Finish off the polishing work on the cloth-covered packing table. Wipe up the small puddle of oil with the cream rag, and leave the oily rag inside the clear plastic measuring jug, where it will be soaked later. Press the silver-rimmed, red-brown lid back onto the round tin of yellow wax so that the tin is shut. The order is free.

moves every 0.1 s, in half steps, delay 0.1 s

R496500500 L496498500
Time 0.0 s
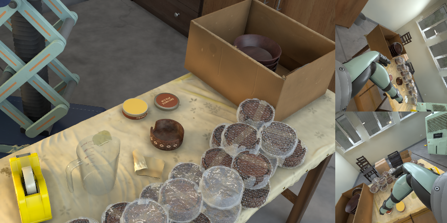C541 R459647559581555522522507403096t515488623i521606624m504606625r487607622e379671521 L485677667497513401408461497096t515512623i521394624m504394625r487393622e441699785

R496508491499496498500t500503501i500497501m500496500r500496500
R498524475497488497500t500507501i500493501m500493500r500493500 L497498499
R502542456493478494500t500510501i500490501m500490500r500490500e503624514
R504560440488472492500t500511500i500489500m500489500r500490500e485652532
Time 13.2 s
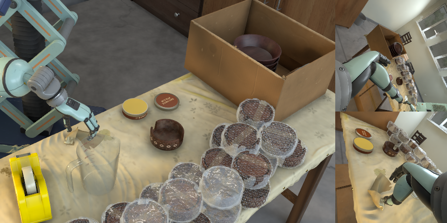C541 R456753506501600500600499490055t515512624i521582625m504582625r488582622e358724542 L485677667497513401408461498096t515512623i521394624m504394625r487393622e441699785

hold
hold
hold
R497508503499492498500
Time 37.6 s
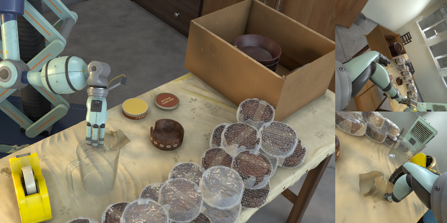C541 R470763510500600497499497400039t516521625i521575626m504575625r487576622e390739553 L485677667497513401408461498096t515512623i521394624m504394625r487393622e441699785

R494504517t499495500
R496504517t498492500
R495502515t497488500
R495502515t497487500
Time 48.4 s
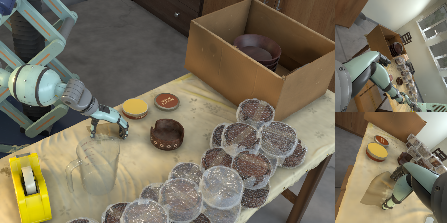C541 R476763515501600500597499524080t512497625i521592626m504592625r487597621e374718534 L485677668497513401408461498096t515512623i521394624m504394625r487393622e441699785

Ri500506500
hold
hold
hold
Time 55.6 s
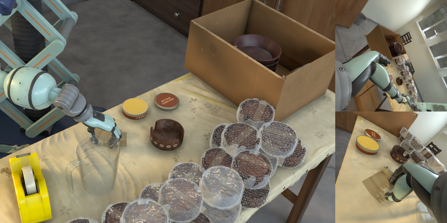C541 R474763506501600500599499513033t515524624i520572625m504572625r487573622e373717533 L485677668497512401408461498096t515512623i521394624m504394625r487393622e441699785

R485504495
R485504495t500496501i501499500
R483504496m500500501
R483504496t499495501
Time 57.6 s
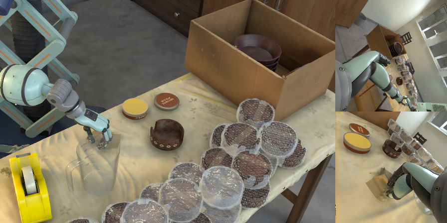C541 R469763506503600500599497489014t514531625i521559626m504560625r487558621e366720537 L485677668497513401408461498096t515512623i521394624m504394625r487393622e441699785

Rt501505500i500493499m500495500r500495500
R496504501t500505500i500492499m500494500r500494500
Rt500506500m500494500r500495500
Rt500506500i499494499m500494500r500495500
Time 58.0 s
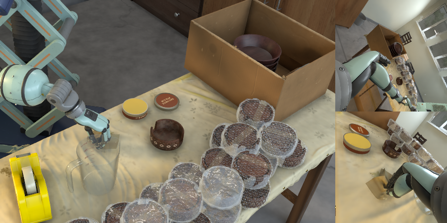C541 R470763506504600500599496489002t515536625i522552626m504553626r487552622e366720537 L485677668497513401408461498096t515512623i521394624m504394625r487393622e441699785

Rt500506499m500494499r500496500
Rt500507499
Rt500508499i500497499
Rt501511496i500494498m500497498
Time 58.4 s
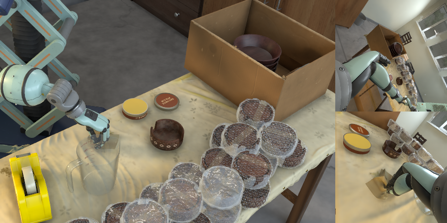C541 R470762506504600500599496489000t515539625i521550626m504549626r487547622e366720537 L485677668497513401408461498096t515512623i521394624m504394625r487393622e441699785

Rt503526489i498485494m501492496
R496500500t506539478i497477488m502487493
R496494501t506540476i495477487m502486492
R496488501t506534478i494481489
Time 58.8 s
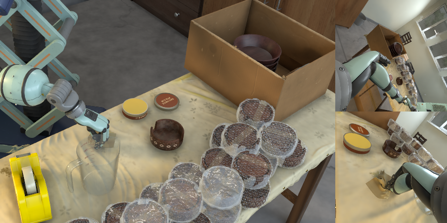C541 R470762506503600500599497489000t513550622i523545624m503546625r487547622e366720536 L485677667497513401408461498096t515512623i521394624m504394625r487393622e441699785

R496484501498500501500t507529481i496480489m502490494
R496482501496502500500
R497478503494504496500i496479488
R497468503487506494500
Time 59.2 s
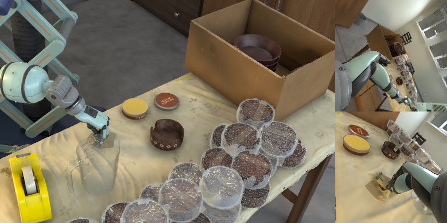C541 R469759506503600498599497488000t514553620i522546624m504546625r487547622e365719536 L485677667497513401408461498096t515512623i521394624m504394625r487393622e441699785

R497454503481508490500
R496446506476510488500m501489493
R497442508474512489500
R496440506474512489500t501489504i499504501m500504500r500504500
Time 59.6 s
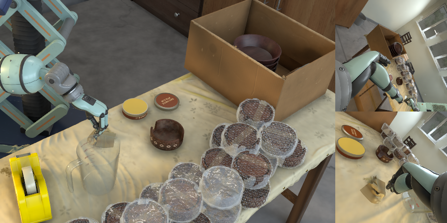C541 R469750506509598482598488483000t514553620i522546624m504546625r487547622e361720538 L485677667497513401408461498096t515512623i521394624m504394625r487393622e441699785

R498442505474512489500i500505502m500504501
R498444505474512489500t500489503m499504501
R498448505474510489500t501501499i500496499m500499500
R497458503479508491500t500496500i501499499m499501500
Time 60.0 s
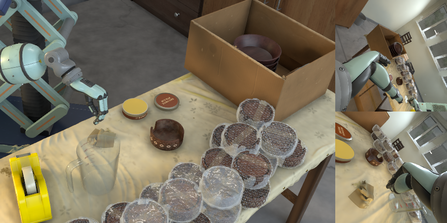C541 R469737506514592463594476477000t514553620i522548625m503548625r487551622e360722540 L485677667497513401408461498096t515512623i521394624m504394625r487393622e441699785

R497470503487506494500t499492501i501502500m500502501
R496484501i501503501
Rt498493501m500502501
R497498499500500500500i502503502
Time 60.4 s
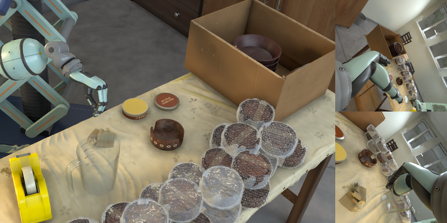C541 R469732506516588454593471476000t514552619i523547624m503547624r487551622e360724541 L485677667497513401408461498096t515512623i521394624m504394625r487393622e441699785

Rt497494501
R496502501t497493501i502504501m499503502
R497512503507498501500t496487503i503509503m498509503r500506501
R498524505515496505500t496475503i503521504m497521504r500512500
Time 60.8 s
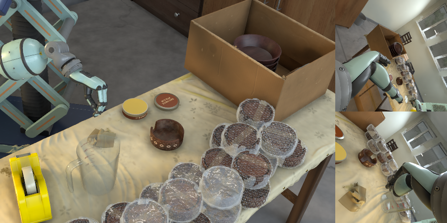C541 R469732506516588455593471476000t514550618i524546624m503547624r487551622e360724541 L485677667497513401408461498096t515512623i521394624m504394625r487393622e441699785

R499532507521494509500t496467502i504527505m498528503r500522500
R499540507523494510500t498472502i502524504m499518501r499517500
R499542509523494510500t501486501i499512500m501511499r500509500
R499542509523494510500i498509499m502505498r501506499
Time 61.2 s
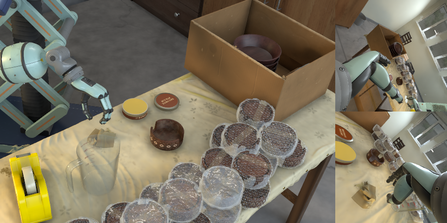C541 R470740508511595469595481476038t510519621i527572629m501572627r487572622e360723540 L485677667497513401408461498096t515512623i521394624m504394625r487393622e441699785

R499542507523494510500t502499502i498507499
R499542507523494508500t502500501i498504498m502501499e526486483
R498538505518496508500i497499498
R497534503515498505500t502501501
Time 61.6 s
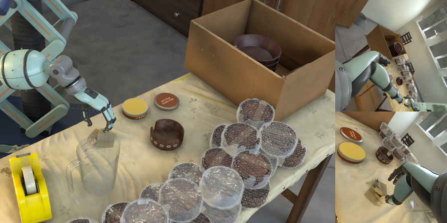C541 R470750510506599486597491478045t513517623i524578628m503576626r488576621e362721538 L485677667497513401408461497096t515512623i521394624m504394625r487393622e441699785

R497532503512498504500
R496530501510498503500
R497530499510500503500
R498530501510500503500t501501501i499500499
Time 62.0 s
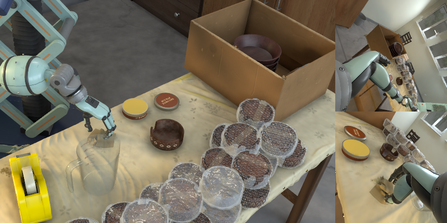C541 R470757511503600494598496479043t514518624i522576626m504576626r488576621e364721538 L485677667497513401408461497096t515512623i521394624m504394625r487393622e441699785

R498530501507500501500
R496528501505500502500
R496516500
R496504500502500499500
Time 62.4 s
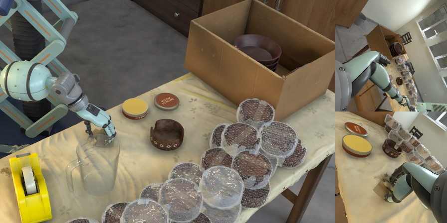C541 R470763511501600499598499479043t515518625i521576625m504575626r488576621e365722538 L485677667497513401408461498096t515512623i521394624m504394625r487393622e441699785

hold
hold
R496502501t500504500i500496500m500496500r500497500
Rt500505500i500495500m500495500r500496500
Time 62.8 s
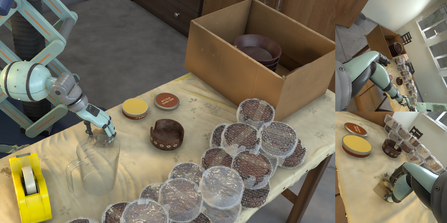C541 R470763511501600500598499479042t515519625i521576625m504575626r488576621e365722538 L485677668497513401408461498096t515512623i521394624m504394625r487393622e441699785

Ri500495500m500494500r500496500
Rt500506500i500495500m500494500r500496500
Rt500506500i500495500m500494500r500496500
Rt500507500i500495500m500494500r500496500
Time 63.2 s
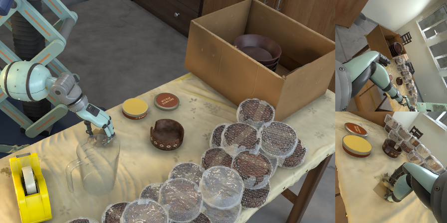C541 R470763511501600500598499479034t515521625i521569626m504568626r488571621e365722538 L485677668497513401408461498096t515512623i521394624m504394625r487393622e441699785

R498502501t500508500i500494500m500494500r500496500
Rt500508499i500494500m500494500r500496500
Rt500509499i500494500m500494500r500496500
Rt500508499i500494500m500494500r500496500
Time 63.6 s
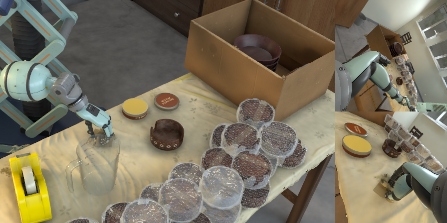C541 R470763511501600500598499479021t515526625i521562626m504561626r488566621e365722538 L485677668497513401408461498096t515512623i521394624m504394625r487393622e441699785

Ri500494500m500494500r500496500
Rt500506500i500494500m500494500r500496500
Rt500506499i500493499m500494499r500496500
Rt500506499i500493499m500493499r500496500
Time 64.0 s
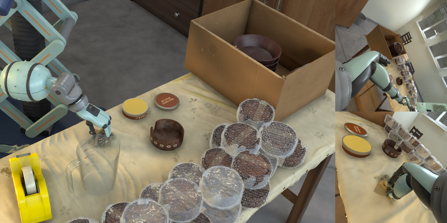C541 R470763511501600500598499479009t515532625i521556626m504555626r488561621e365722538 L485677668497513401408461498096t515512623i521394624m504394625r487393622e441699785

Rt500507499i500494499m500493499r500496500
Ri500495500m500494500r500496500
Rt501502500i500495499r500496500
Rt501511497i499494498m501496498r500494500
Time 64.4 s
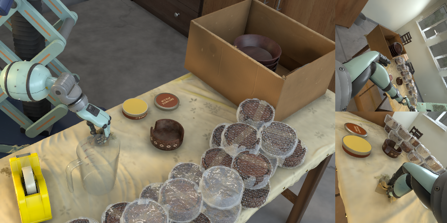C541 R470763511501600500598499479002t514534625i522552626m503549626r488556621e365722538 L485677668497513401408461498096t515512623i521394624m504394625r487393622e441699785

Rt503527489i498485493m501491495r500492500
Rt506541479i497477488m502487492r500493500
Rt507543476i497475487m502486492
hold
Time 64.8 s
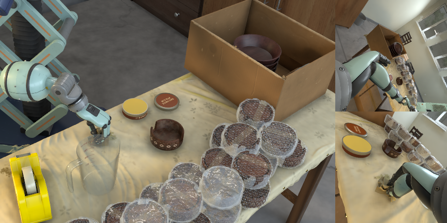C541 R470763511501600500598499479000t514535625i522550626m503549626r488548622e365722538 L485677668497513401408461498096t515512623i521394624m504394625r487393622e441699785

hold
Rt507543477
R496500501
R496494501i497474486
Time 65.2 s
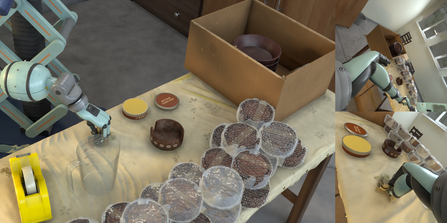C541 R470763511501600500598499479000t514536624i521551626m503549626r488547621e365722538 L485677668497513401408461498096t515512623i521394624m504394625r487393622e441699785

R496488501
R496484501m502485491
R496480500497500499500
R495474498490504497500
